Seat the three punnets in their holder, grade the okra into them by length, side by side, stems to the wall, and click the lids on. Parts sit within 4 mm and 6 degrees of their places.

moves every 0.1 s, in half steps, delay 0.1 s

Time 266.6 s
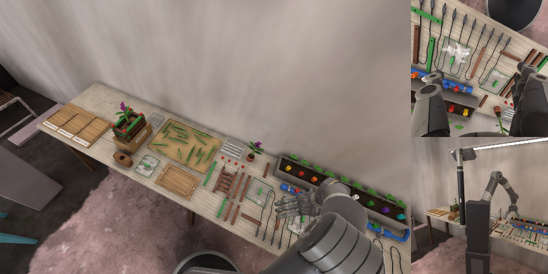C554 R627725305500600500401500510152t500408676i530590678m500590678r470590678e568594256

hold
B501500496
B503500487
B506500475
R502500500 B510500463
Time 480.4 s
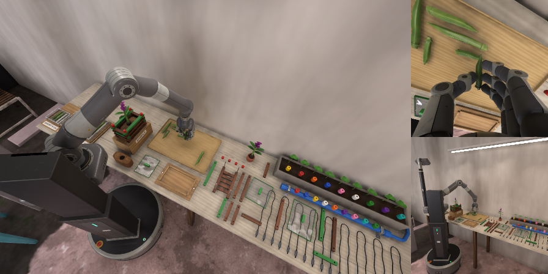C554 R479760446500600500600500500009t500483676i530512678m500515678r470516678e424622402

R416496592500454502500e474498532
R412498590500454500500e474500532
R408496586502452500500
R404496584502452502500
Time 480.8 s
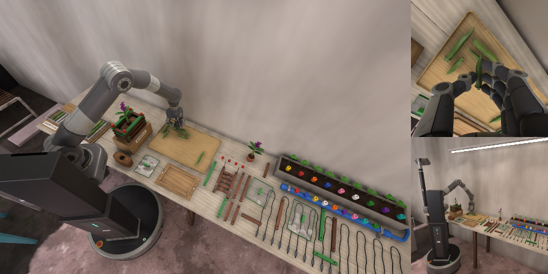C554 R460760466500600500593500536009t500483676i530512678m500515678r470516678e418621409

R404498580500452500500
R402498576500452500500
R396498574500452500500
R394498568500452500500
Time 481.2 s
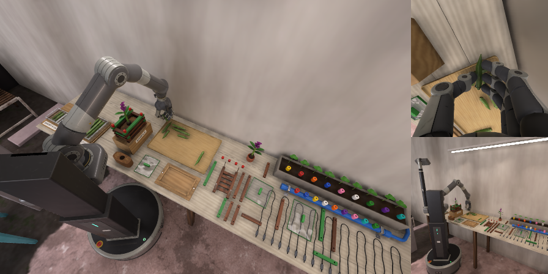C554 R441759481500600500577500564009t500483676i530512678m500515678r470516678e412622416

R390498562502452500500
R388498556502454500500
R384498552500454500500e464508530
R384500548500454500500
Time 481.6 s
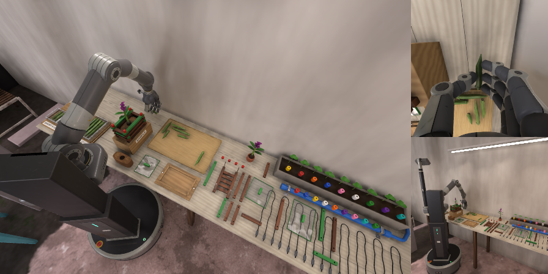C554 R416759495500600500548499588009t500483676i530512678m500515678r470516678e402623423

R382500540500454502500
R378500534500456502500
R376500528500456500500
R376500524500456500500
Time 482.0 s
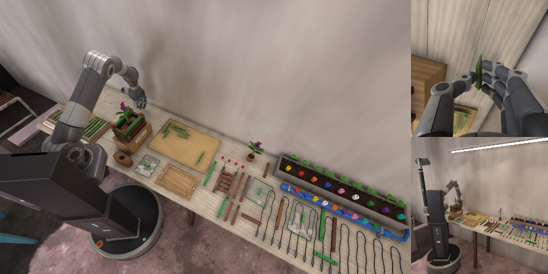C554 R386759505500600500510500599009t500483676i530512678m500515678r470516678e390625431

R376500516502460500500
R376500510502460500500e452508518
R376500504500462500500e454510518
R374500500500462500500
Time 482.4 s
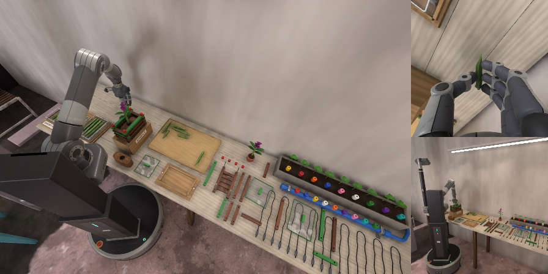C554 R362759508500600500482500598009t500483676i530512678m500515678r470516678e381626434

R374502494500464502500
R374502488500466502500
R378502484500466500500
R376500478500468500500
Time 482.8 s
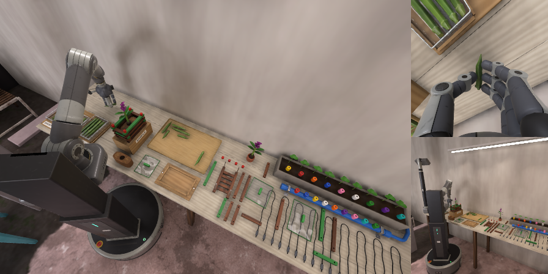C554 R334759506500600500455500590009t500483676i530512678m500515678r470516678e369628438

R376502474500470500500
R378502470500470500500e444512506
R380504466500472502500e444514504
R382502464502474502500e440514502
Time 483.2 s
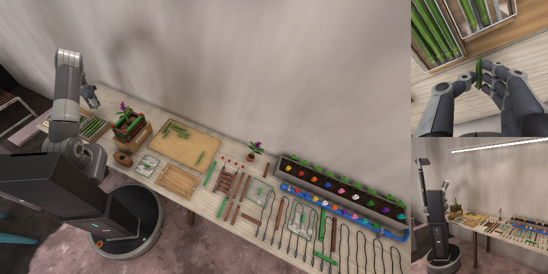C554 R306760500500600500435500576009t500483676i530512678m500515678r470516678e355630439

R380502462502474500500
R380502460500472500500
R380504460500472500500
R382502462500474502500
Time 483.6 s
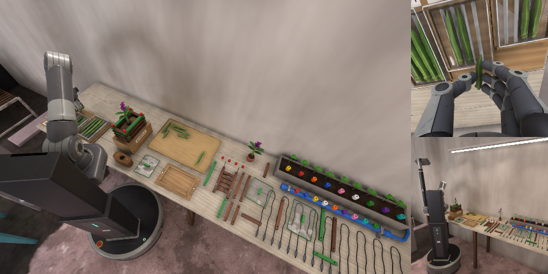C554 R276760490500600500419500559009t500483676i530512678m500515678r470516678e337635438

R386502460500476502500
R396506464500476500500
R428524476500484500500
R462540488502492502500e474538506
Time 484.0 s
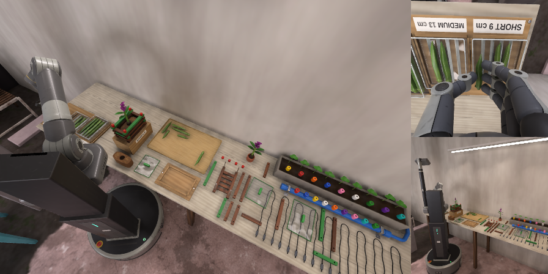C554 R255761483500600500410500544009t500483676i530512678m500515678r470516678e325640436

R488538498
R500528500
R502514500500500500500
hold
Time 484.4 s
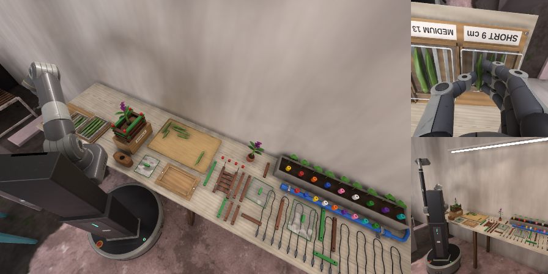C554 R250769481500600500409500541009t500483676i530512678m500515678r470516678e321647437

hold
hold
R500500500
hold
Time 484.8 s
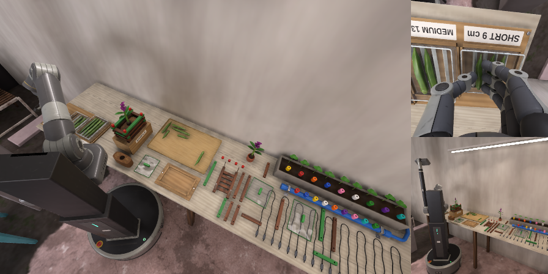C554 R250770481500600500409500541009t500483676i530512678m500515678r470516678e321647437

R500500502
R502498504500502500500t500505498i500497499m500498500r500497499
Rt500502500i500499500m500499500r500499500
Rt500499500i500501500m500501500r500501500
Rt500498500i500502500m500502500r500502500
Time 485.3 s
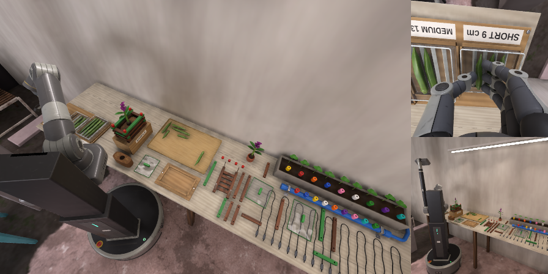C554 R250770482500600500409500542010t500482676i530513679m500515678r470516678e321647437

Rt500497500i500503500m500504500r500504500
Rt500496500i500505500m500505500r500505500
Rt500495500i500507500
Rr500502500
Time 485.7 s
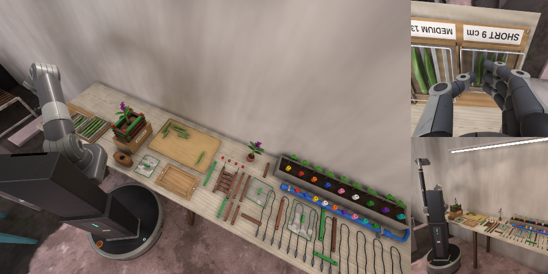C554 R250770482500600500409500542019t500478676i530518679m500520678r470521678e321647437

hold
Rm500501500
R500498500
R500482500
R506466500t500497500i500503500m500504500r500503500
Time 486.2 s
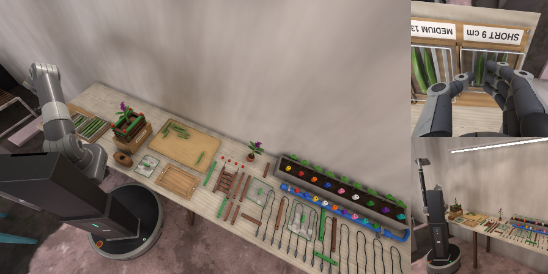C554 R250769482500600500409500542022t500476676i530521679m500521678r470521678e321647437

R532456502
R562458504r500503500
R594466508
R614478510498502500500
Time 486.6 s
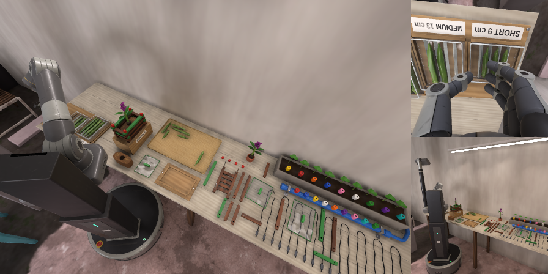C554 R257761482500600501409500542028t500474676i530524679m500525678r470524678e327639436

R624482510e588454500
R624484510e586458496
R624484510e582462490
R622482510e578466486
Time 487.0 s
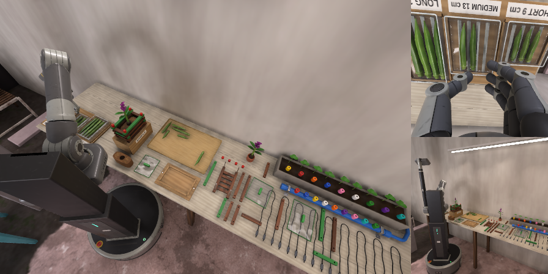C554 R283757485500600500409499542029t500473676i530524679m500525678r470525678e346628436

R622482510500502498500e576468484
R622484510e572470482
R622484510498502500500
R622484512
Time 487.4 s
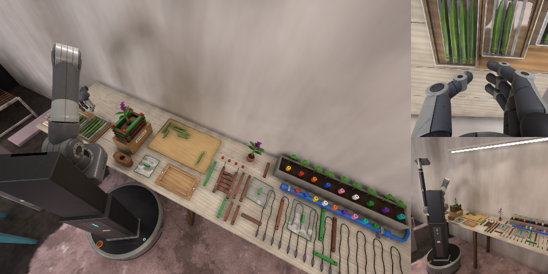C554 R314752488500600501410500543029t500473676i530524679m500525678r470525678e367619431

R622484512
R622484510500502498500
R622482510
R622484508
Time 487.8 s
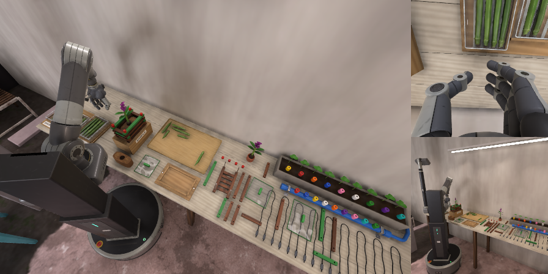C554 R341749490500600500410500544029t500473676i530524679m500525678r470525678e381614425

R624486508e562496472
R624486506e562500472
R624488502500502500500
R622488500
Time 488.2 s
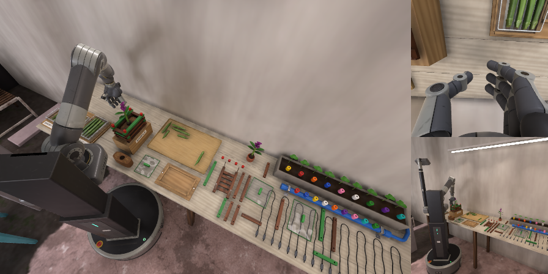C554 R368745492500600500410500544029t500473676i530524679m500525678r470525678e395614419

R622490498
R624492496
R624496490498502498500
R622498484
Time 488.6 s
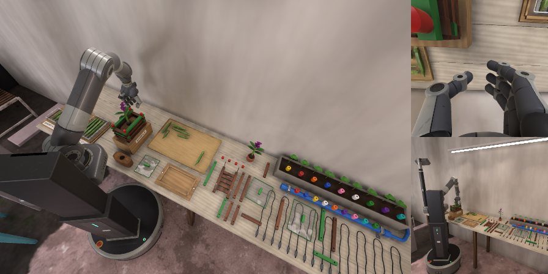C554 R392743492499600500411499545029t500473676i530524679m500525678r470525678e403614414

R620502478e552512470
R620506472
R618512462502502500500
R610518452
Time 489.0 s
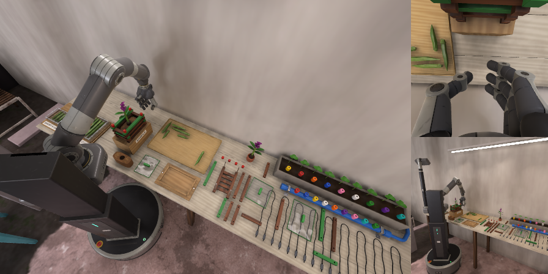C554 R423744486500600500411500546029t500473676i530524679m500525678r470525678e417617406

R600526438
R590534426
R568544412
R546552404
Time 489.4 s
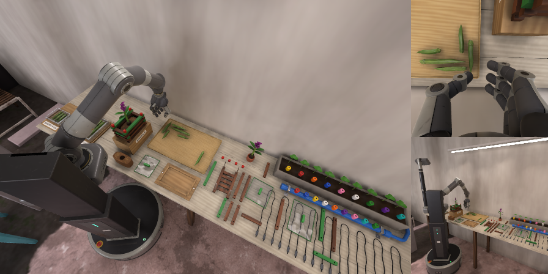C554 R443750474499600500411499546029t500473676i530524679m500525678r470525678e424619399

R524554410
R510552426e518506472
R502546458e516514490
R500536484498502500500e510516506
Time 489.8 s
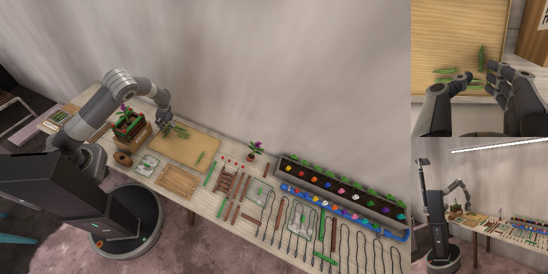C554 R450763454500600501411499546029t500473676i530524679m500525678r470525678e430621391

R500520498e504510508
hold
hold
hold
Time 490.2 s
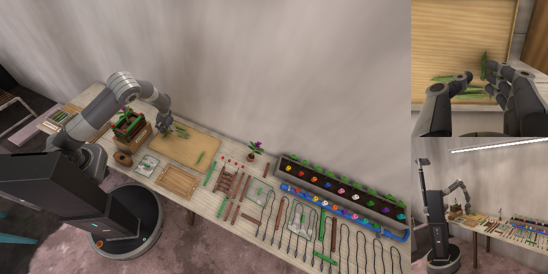C554 R450766453500600500412500547029t500473676i530524679m500525678r470525678e431622392

R498520500500496500500
R498540498500494500500
R498538498
R502522498
